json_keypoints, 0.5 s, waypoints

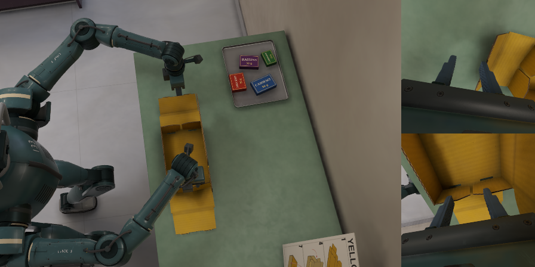R 561 -40 875, -1 -1 -100, 100 6 -1, 56. L 549 336 866, 1 -4 -100, 7 -100 4, 44. Base. Camera 603 -391 2215, 1 37 -93, 100 -7 -2
{"right": {"points": [561.9, -38.7, 995.2, 522.7, -42.2, 875.6, 598.7, -37.8, 874.8]}, "left": {"points": [547.7, 340.9, 985.6, 551.0, 304.1, 867.0, 546.3, 368.3, 864.5]}, "base": [0.0, 0.0, 0.000]}

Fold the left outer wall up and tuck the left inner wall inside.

{"right": {"points": [564.7, -39.2, 981.6, 527.1, -42.3, 861.7, 602.1, -37.9, 861.6]}, "left": {"points": [550.1, 314.4, 972.1, 557.1, 253.5, 863.8, 553.0, 317.8, 847.7]}, "base": [-0.5, 0.1, 0.000]}
